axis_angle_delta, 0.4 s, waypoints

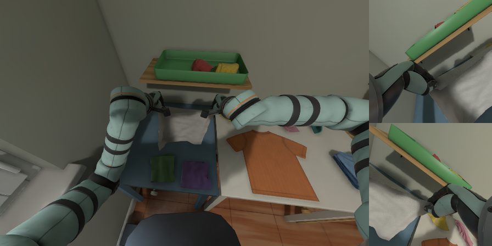R 485 -132 1023, 27 15 -95, 95 -22 24, 0, tips 13 39 102, 17 46 105, 3 45 104. L 512 62 1022, 25 -22 -94, -97 1 -26, 0, tips 13 -39 102, 16 -46 105, 3 -45 104. Base. Head -3 41. Camera 149 -5 1354, 65 -4 -76, -5 -100 1

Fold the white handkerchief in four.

right position: 0.0 0.1 0.0; thumb: 0.1 0.9 -0.4; index: 0.0 -0.9 -0.4; middle: 0.0 -0.3 -0.1
left position: 0.0 0.0 0.0; rotation: -0.66 -0.59 0.45 0.1; thumb: 0.2 -1.0 -0.5; index: 0.0 1.1 -0.5; middle: 0.1 0.4 -0.2
base: 0.1 0.0 0.1
